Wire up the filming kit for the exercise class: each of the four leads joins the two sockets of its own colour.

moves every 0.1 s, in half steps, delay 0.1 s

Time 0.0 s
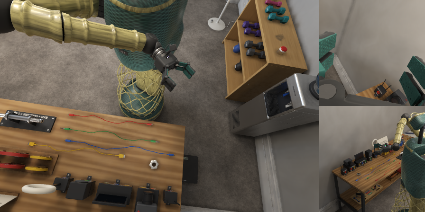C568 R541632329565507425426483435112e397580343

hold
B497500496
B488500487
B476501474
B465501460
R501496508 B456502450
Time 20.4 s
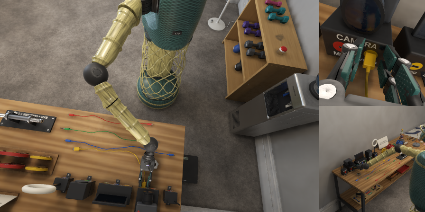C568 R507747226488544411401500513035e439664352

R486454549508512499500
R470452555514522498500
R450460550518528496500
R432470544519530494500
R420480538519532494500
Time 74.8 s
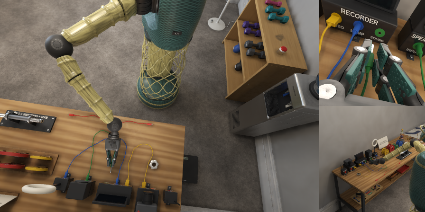C568 R455748249491544410400500510013e398658379

R500504480
R501500496499500502500
hold
hold
R503500500
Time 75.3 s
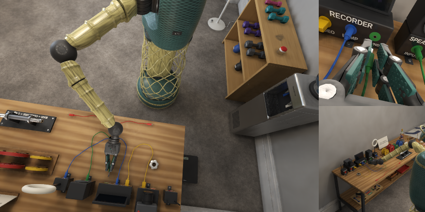C568 R454748245489542410401500512013e400659377

hold
R499498494
R494498485
R494498478503498500500
R496498475
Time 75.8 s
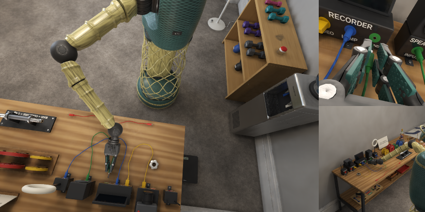C568 R453749243490542410401500511013e401659376

R498498479
R499498484
R498498489
R499498492
R500500493
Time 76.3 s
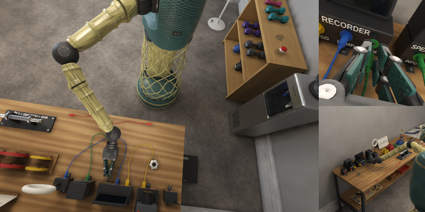C568 R453749238490543410401500511013e403659374

R502498491
R501498488
R499498484
R499498484
R499498484
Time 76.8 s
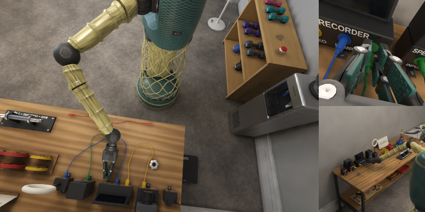C568 R452749235490543410401500511013e405659372

R499498482
R498498479
R498498479
R498498476
R497498473
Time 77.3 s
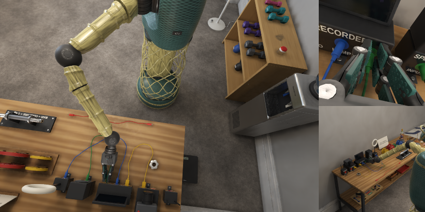C568 R452749231491544411401500510013e408659370

R497498473
R497496473
hold
R499498482
R499498494
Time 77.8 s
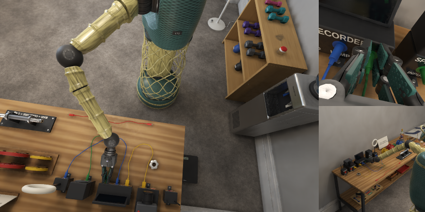C568 R452749230491546412401500511013e408659369

R500498500
hold
hold
R503498500
R503498502500500500500
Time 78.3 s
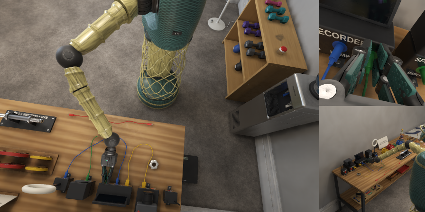C568 R452749230490544411401500511013e408660370

hold
hold
R503498502500498500515
hold
R500498503500500500500
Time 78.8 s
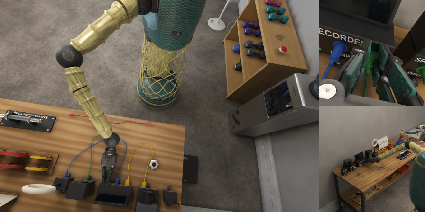C568 R452749230491544411401500510029e408660370

hold
R500500500
hold
hold
hold
R503482520
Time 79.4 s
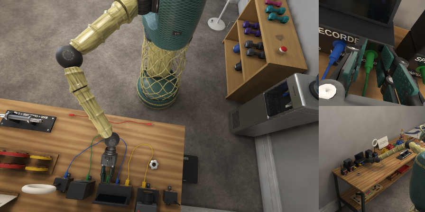C568 R452749230490544411401500511028e408660370

R501466538503504500500
R495456554508512499500
R488456563514522498500
R477464568518528496500
R464472568521530495500
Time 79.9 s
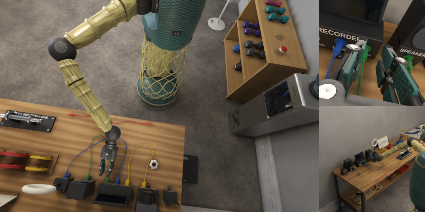C568 R450740243481550416402500522028e400649376

R456480569522532494500
R453484570520534493505
R453488570516534492500
R449492569515534494509
R445492571513536492500
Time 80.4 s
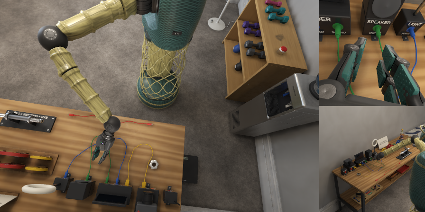C568 R437735262462565434413501550036e392642384

R442494574510538493504
R441496576508538496500
R441498576504538498503
R441500576503538500500
R438502576500538503504e474510535
